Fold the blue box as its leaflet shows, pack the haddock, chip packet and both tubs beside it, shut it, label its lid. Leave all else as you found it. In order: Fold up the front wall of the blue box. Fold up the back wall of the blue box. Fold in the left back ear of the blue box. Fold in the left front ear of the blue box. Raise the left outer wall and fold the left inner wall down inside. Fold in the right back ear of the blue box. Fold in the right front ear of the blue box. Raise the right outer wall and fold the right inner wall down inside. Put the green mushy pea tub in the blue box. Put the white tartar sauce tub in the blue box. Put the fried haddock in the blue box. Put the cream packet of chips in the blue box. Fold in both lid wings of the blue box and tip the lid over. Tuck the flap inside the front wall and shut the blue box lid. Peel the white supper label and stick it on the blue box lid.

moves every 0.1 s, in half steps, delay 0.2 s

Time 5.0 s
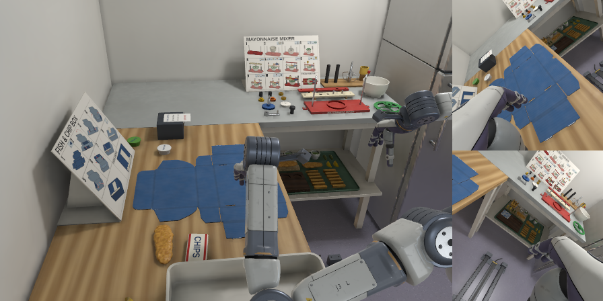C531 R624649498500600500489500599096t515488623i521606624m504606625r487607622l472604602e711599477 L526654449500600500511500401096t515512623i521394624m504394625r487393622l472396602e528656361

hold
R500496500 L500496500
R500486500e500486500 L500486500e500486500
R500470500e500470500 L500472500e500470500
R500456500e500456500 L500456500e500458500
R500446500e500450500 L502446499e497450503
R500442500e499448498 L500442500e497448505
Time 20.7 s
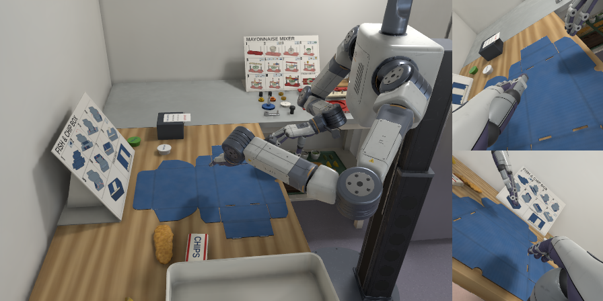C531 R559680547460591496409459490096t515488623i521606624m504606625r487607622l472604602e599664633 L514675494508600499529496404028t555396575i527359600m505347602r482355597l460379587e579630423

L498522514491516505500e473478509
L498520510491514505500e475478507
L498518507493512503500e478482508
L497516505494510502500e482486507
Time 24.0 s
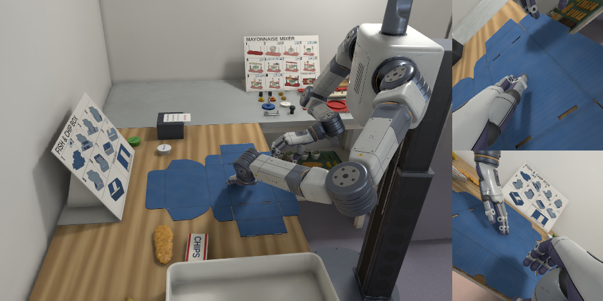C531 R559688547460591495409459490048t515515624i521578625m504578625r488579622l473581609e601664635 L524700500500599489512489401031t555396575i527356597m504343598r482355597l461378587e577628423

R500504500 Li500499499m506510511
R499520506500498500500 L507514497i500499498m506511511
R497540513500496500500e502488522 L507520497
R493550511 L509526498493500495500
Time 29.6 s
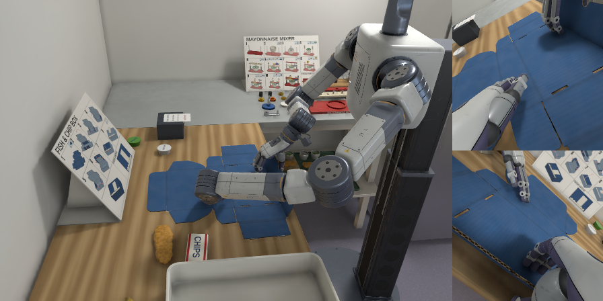C531 R547695536500600500402500481047t515516625i521578625m504579625r488579622l473581609e584661622 L505700482522598498516494401030t555396575i527356597m505346601r483355597l460377585e568630433

Lr497507506
hold
Lm497507508r497505505
Lr497505505
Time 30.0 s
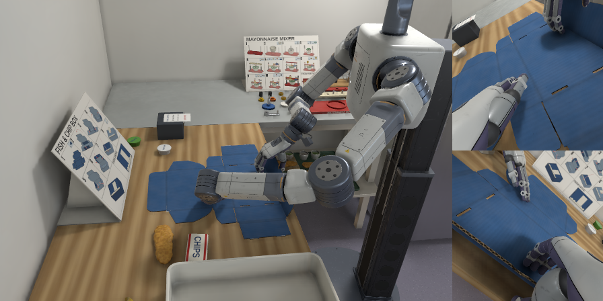C531 R548695536500600500402500481047t515516625i521578625m504579625r488579622l473581609e584661623 L505700482522598498516494401030t555396575i527356597m504346601r482355597l460377585e568630433

Lr497506506
Rt500517500i500492501m500492502r500515500l502503500 Lm497507507r497505506
Rt500524498i501488499m500488498l502508499 Lm497506507
Rt502529494i501486497m500486496r500515499 Lm497507507
Rt504528491i500486497m500486495r500510499l500507498 Lm498506507r497505505
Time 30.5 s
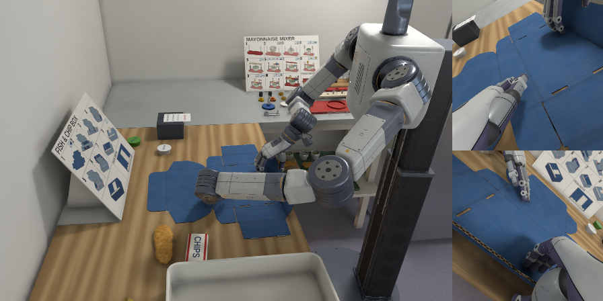C531 R548695536500600500402500481028t515529625i521571626m504572626r488591622l474585609e584661623 L505700482522598498516494401030t555396575i527356597m504346602r482355598l460377585e568630433

Rt505527488i499486495m500487494l499506498 Lm498507507r497504504
R494500499t505527487i499487495m501488494r500503500l499505499 Lm498506506r498504504
Rt505526486i499487495m501488493 Lm498507507r498505505
Rt505526486i500487495m501488493l500502500 Lm498507507
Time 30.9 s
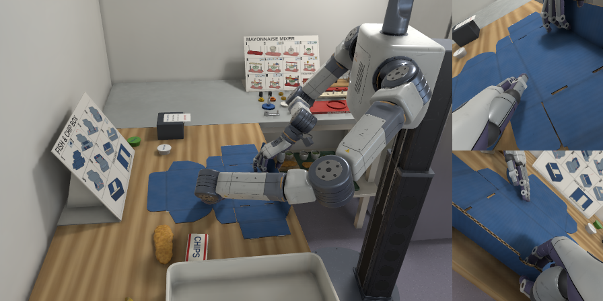C531 R548695536500600500402500481000t517547620i521560623m504559620r487600621l474593607e584661623 L505700482522598498516494401030t555396575i527356597m504346602r482355597l460377585e568630433

Rt505526485i500487494l499504498 Lm498508507
Rl499505498 Lm498508507r498505505
Rl499504498
Lm498509508
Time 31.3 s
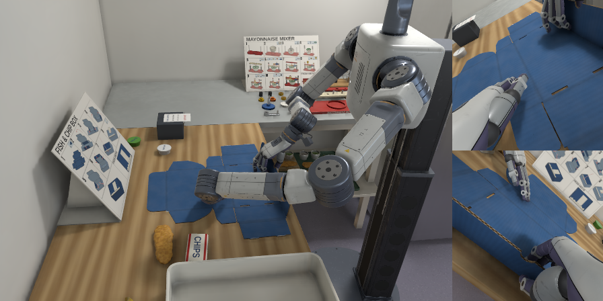C531 R548695536500600500402500481000t517547621i523560623m505559620r487600621l473596606e584661623 L505700482522598498516494401030t555396575i527356597m504347601r482355598l460377585e568630433

hold
R495496497 Lm498508508
R488472494501498492500e477488490 Lm498507508
R479444494503498482500e458478480 Lm498508509r499504504
R465420492504500473500e442468467
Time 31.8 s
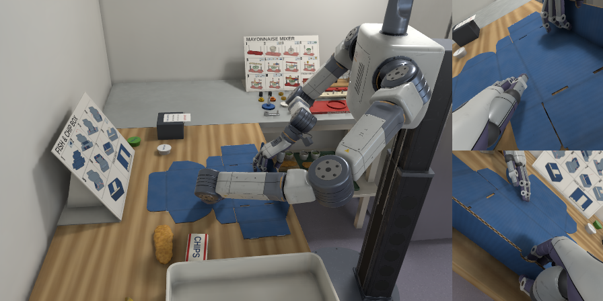C531 R548693536501600500402501481000t518547621i523560622m505559620r487600621l473598606e583660622 L505700483521598498516494401029t555396575i527356597m504347601r482356598l460377585e568630433

R454414491506500472500 Lm499509509
R441414491506500469500e425446458 Lm499508509r499504505
R432418488506500469500e408418469 Lm500509510r500504505
R420424487506500469500e402394477 Lm501509510r501504504
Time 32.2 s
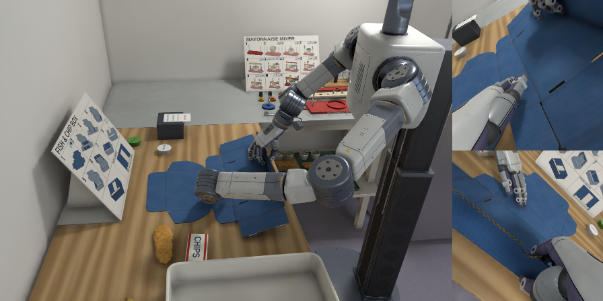C531 R542678535519598503404520481000t518547621i524560622m505559620r487600621l473598606e572653616 L505699482521598498517494402030t555396575i527356597m502346601r481356598l460377585e568630433

R413434485506500472500e408382479 Lm502509509r502504504
R408446484506500469500e420378477 Lr502503503
R402454484506502469500e431376468
R397466483505502471500e448394455 Lm502508509
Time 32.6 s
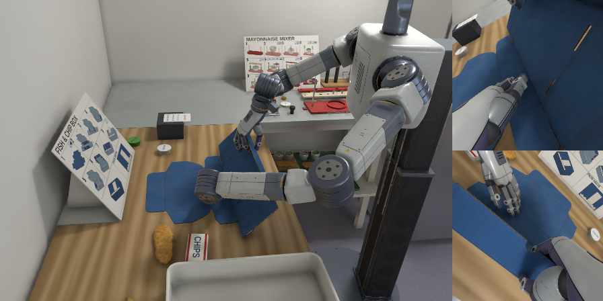C531 R529665534539592508410540481000t518548621i524560622m505559621r487600621l473598606e554632612 L505699482521598498517494402030t555396575i527356597m503347602r481356598l460377585e568630432

R399478484506502475500 Lr502503504
R430492490505502483500 Lm502508509
R472504494 Lm502508508
R525516503498500510500 Lr502503503
